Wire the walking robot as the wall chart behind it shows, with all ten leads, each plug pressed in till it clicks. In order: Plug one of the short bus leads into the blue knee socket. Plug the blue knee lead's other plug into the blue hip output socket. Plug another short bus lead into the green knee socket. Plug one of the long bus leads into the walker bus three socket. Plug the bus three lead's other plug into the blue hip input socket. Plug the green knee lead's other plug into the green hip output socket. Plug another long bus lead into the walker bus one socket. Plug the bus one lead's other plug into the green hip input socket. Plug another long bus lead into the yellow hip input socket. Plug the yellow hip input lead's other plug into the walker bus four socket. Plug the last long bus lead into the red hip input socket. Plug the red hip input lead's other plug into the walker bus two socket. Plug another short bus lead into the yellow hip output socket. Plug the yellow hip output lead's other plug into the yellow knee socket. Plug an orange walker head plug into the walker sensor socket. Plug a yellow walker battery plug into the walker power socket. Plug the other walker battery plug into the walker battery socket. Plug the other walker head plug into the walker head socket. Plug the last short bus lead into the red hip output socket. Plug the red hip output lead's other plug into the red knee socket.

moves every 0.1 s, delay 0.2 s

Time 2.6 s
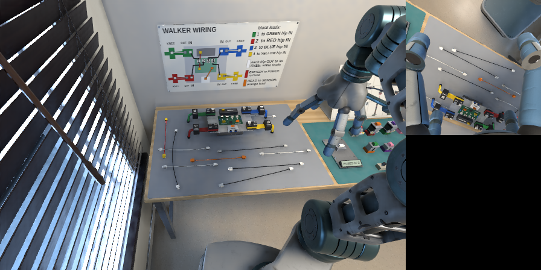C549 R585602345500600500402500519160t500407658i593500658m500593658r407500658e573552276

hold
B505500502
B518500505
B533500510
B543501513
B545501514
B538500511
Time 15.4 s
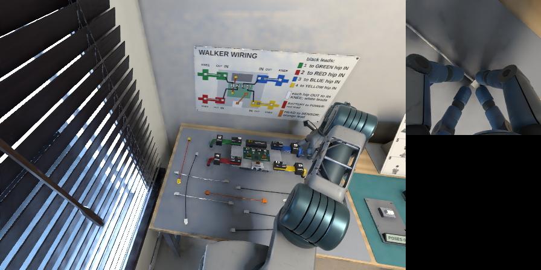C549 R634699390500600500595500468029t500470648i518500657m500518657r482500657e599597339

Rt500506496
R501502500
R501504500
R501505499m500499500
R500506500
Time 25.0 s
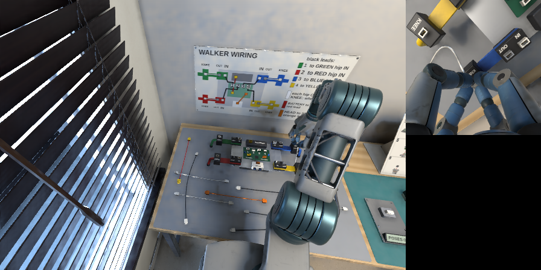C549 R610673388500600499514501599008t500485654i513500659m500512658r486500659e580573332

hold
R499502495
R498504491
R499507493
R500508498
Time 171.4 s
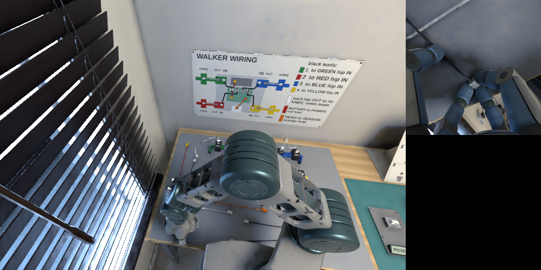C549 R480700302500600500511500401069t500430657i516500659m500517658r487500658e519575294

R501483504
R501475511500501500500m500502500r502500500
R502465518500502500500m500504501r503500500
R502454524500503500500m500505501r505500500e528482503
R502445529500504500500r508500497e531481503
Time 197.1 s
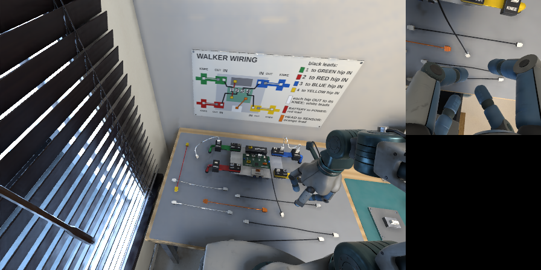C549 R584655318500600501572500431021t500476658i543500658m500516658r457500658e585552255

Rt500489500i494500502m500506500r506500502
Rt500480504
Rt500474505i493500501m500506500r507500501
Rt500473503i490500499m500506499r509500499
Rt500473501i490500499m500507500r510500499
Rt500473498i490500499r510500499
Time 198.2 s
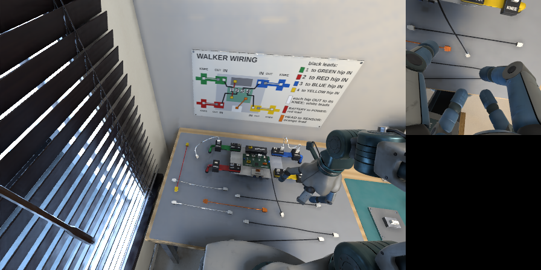C549 R584655318500600500572500431094t500415659i525500658m500528658r475500658e585552256

Rt500497499
R499501500499501500500
R498507499499505500500
R497516499500511500500
R496526499500516500500
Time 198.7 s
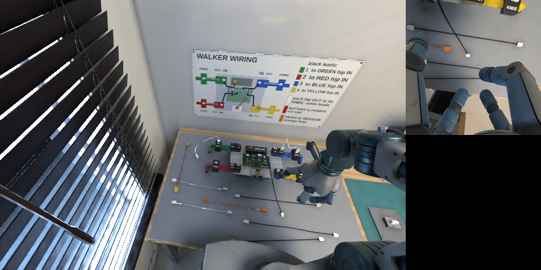C549 R584655318500600500571500430102t500407657i525500658m500528658r475500658e585552257

R496533498500519500500e501503522
R496534499500516500500e502505522
R497533498501510500500e499509521
R498533500501505500500
R499534500
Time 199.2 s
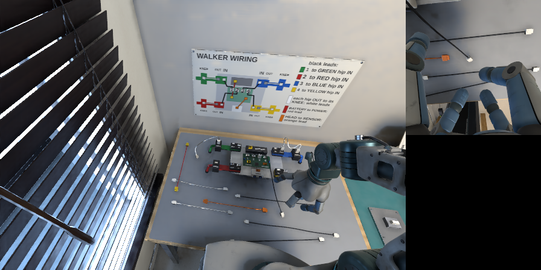C549 R582670317500600499549499413103t500406657i525500658m500528658r475500658e585554269

R500534499
R500534499
R500531500
R501525500
R501514500
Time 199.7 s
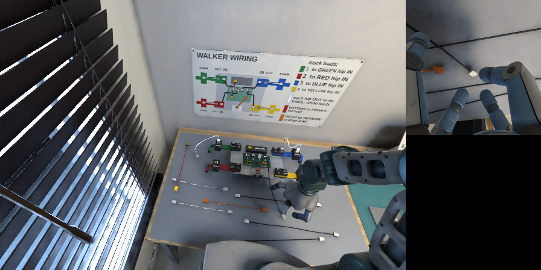C549 R581688317500600499547499412103t500406657i525500658m500528658r475500658e584560285

R500505500
hold
hold
hold
Ri495500500m500494501r505500500
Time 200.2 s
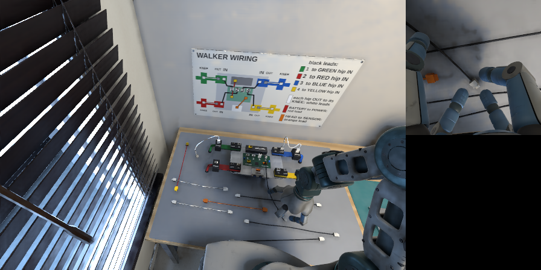C549 R582693317500600499547499412103t500406657i525500658m500528658r475500658e583562289

hold
Rm500494501
Rm500492499
Rm500493499
hold
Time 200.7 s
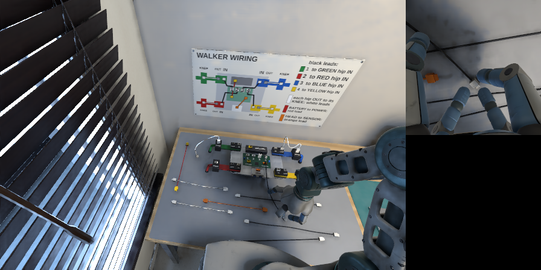C549 R582693317500600499547499412096t500406657i520500658m500521659r480500658e583562289

hold
hold
hold
R500490500500496500500
R500480499501491500500e503492475
R500475497501487500500e502490466
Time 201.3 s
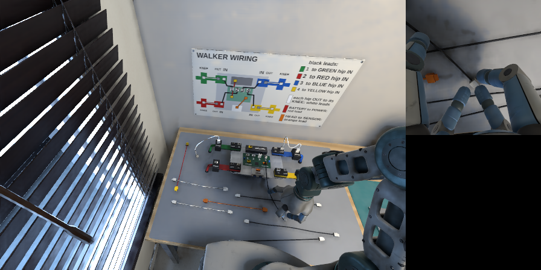C549 R582692317500600499549499413091t500406657i520500658m500516658r480500658e583561287

R501478494500486500500e502494468
R502495490499488500500e501500484
R502514488500492501500e501506500
R501525492500496501500e500512512
R501526497e499516515
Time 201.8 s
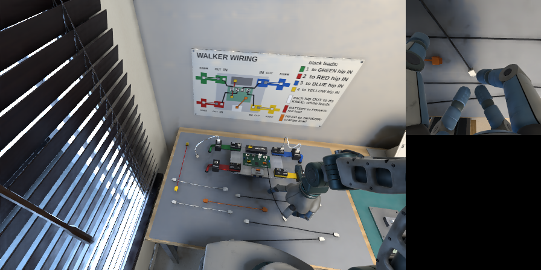C549 R582685314500600500565500424091t500406657i520500658m500516658r480500658e584559277

R500516500e499511510
R500506500
hold
hold
R496503502500503499500e496499511
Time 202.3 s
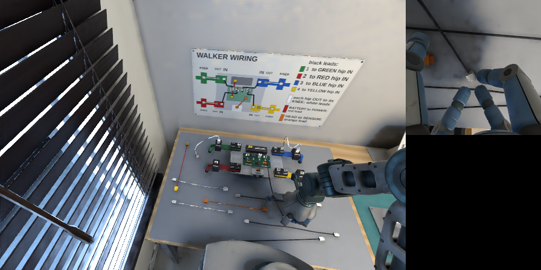C549 R582694312500600500567500426091t500406657i520500658m500516658r480500658e584564281

R492507503500506499500e493503514
R493509503e495505511
R497508500e498505508
R500506500e499504504
R501505499e500503503
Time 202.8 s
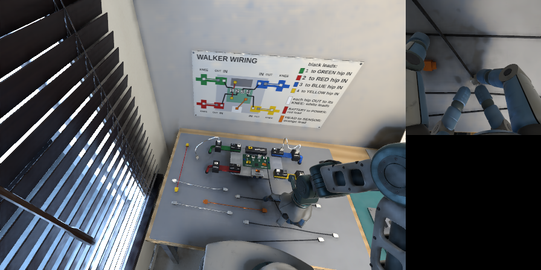C549 R580698313500600500563500422091t500406657i520500658m500516658r480500658e582566286

R501504498
R502504499
R501504500
R500504500m500503502
Rm500505503
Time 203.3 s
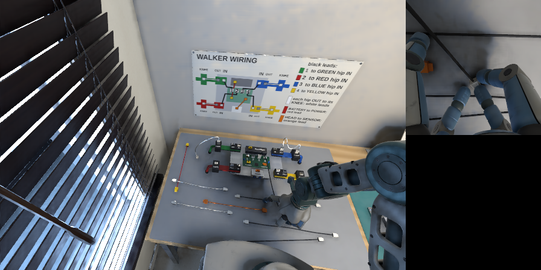C549 R581701313501600500563500422088t500406657i520500658m500514656r480500658e582568287

Ri500500499m500507503
Rm500507504r499500500
R500503501m500506503r498500500
Ri494500500r506500500
Rm500505503
Ri494500500
Ri494500500m500504502
Ri494500500m500503501
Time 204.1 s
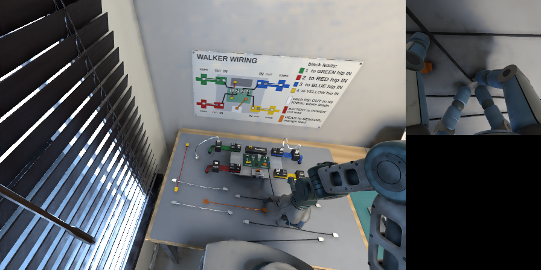C549 R580701313500600500563500422091t500406657i516500658m500517658r482500658e582568288

Ri494500500m500503500
Ri494500499m500502499
Ri494500499m500500499
hold
hold
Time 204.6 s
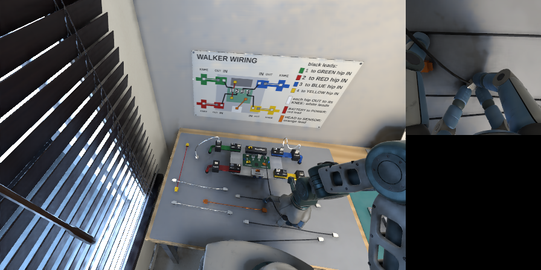C549 R580701313500600500563500422093t500406657i512500659m500518658r482500659e582568287

R500499500
R500493500
R500488500500497500500i498500498m500498500
R500485500500492500500i501500499
R500482501500484500500i502500499
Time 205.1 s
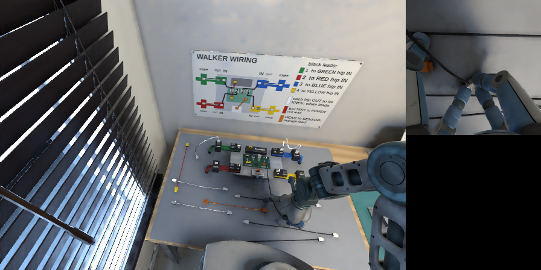C549 R580699313500600500563500423092t500406657i511500659m500517657r482500659e582566285

R500479500500478500500i500500498
R500478500500475500500i496500497e501491476
R500477500499474500500i492500496r504500499
R499476499499474500500
R500477501500474500500
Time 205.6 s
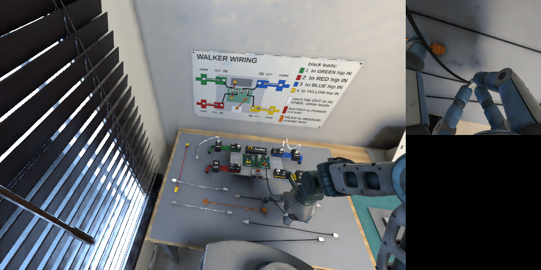C549 R581688313500600501586500450090t500406657i513500658m500516658r484500659e583560274

R500477501500474500500i497500500
R500477500499474500500i495500500
R502480503499473500500i494500499
R505483506500473500500i492500498
R509488510500473499500i490500496
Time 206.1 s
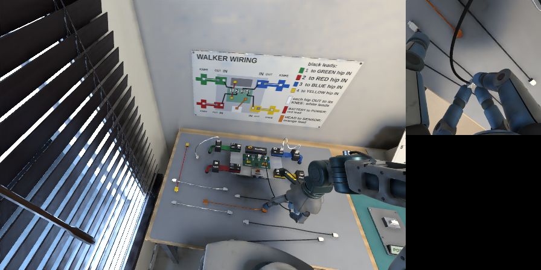C549 R581674313500600500600500502090t500406657i512500659m500516658r483500659e584555265

R512492514499473499500i489500494
R514496518499473500500
R515497518500473500500
R515498518500474500500
R515498518500474500500
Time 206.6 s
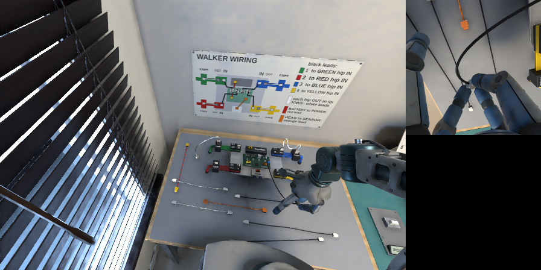C549 R587670320500600500586500550090t500406657i509500658m500516658r481500660e586556268

R515498519500474499500
R515497518500474499500
R515497518500473500500
R515498518500473500500
R515499519500475500500
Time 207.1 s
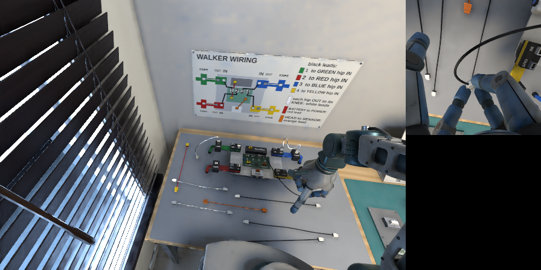C549 R595669330500600500552500585090t500406657i509500658m500516658r481500660e589557275

R514499522501477499500
R512502523500482499500
R509505523500488500500
R506508525500494500500
R505509525501497499500
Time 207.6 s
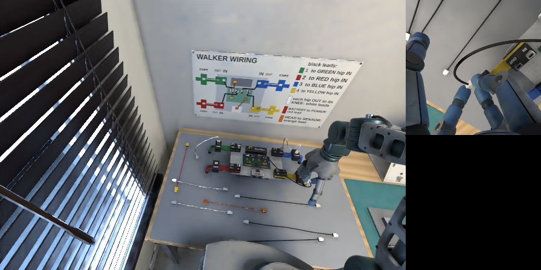C549 R602669340500600500519500598090t500406657i509500658m500516658r481500660e592561285

R504509524e502512519
R503508521e502512517
R502505513
hold
hold
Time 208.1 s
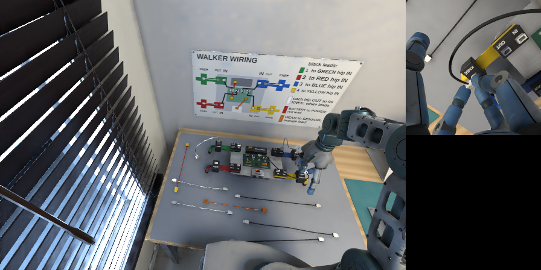C549 R604673352501600500515500599090t500406657i509500658m500516658r481500660e593566295

hold
R497505501500500501500
R495510501
R496511501
R498508500
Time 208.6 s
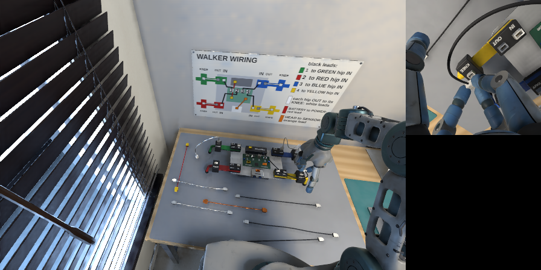C549 R604675353500600500515500599090t500406657i509500658m500516658r481500660e593567296

R500506501
R501507500
R501507500i501500499
R500506498i502500499
R500506498i502500499
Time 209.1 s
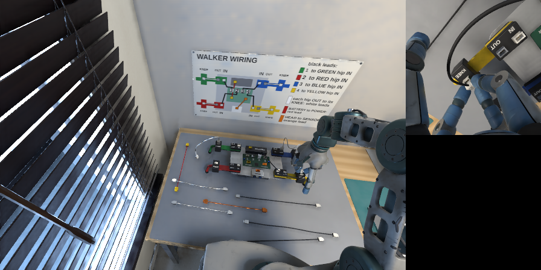C549 R603678354500600501515499599090t500406657i509500658m500516658r481500660e593568298

R499505498i499500499
R498500499i497500499
R498494500i494500499
R499489499i494500499
R499487496i494500499
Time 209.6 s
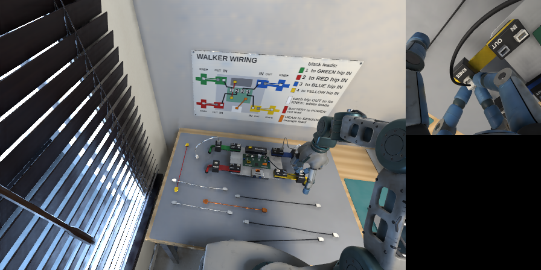C549 R603677354500600500515500599090t500406657i512500658m500516658r483500659e593568297

R499491490i492500498
R499495487i491500496
R499498490
hold
hold
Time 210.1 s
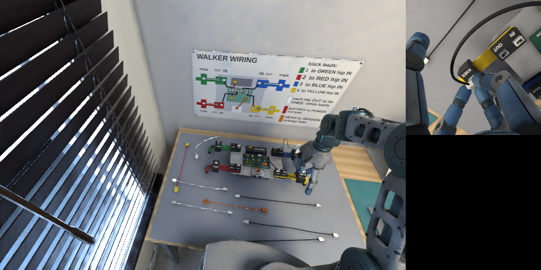C549 R602673350500600500515500599090t500406657i510500659m500516658r482500660e592565293

hold
Rt500503500i500500499m500498500
Rt500512503i502500499
Rt500527507i504500500
Rt500527506i501500499m500497500
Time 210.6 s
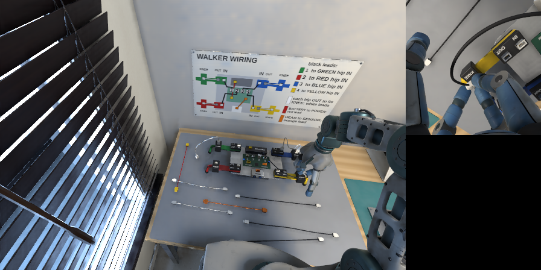C549 R602673349500600500515500599088t500409658i511500659m500515658r482500660e592565292

Rt500528503i497500497m500497499
Rt500528500i492500496m500496499
Rt500527497i489500495m500496498
Rt500526496i491500498
Rt500523495i493500499m500498498
